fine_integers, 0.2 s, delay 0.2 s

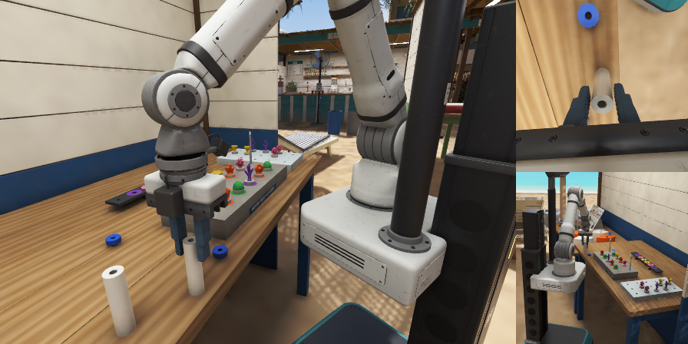R 78 513 79, 0 0 -100, -87 -50 0, 31. Base. Camera -263 633 314, 77 -56 -31, -59 -80 -2
7841,51306,7863,-27199,15703,-48,3056,0,0,0

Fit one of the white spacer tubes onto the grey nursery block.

7840,51316,8296,-27192,15687,-46,1655,-26,1,4
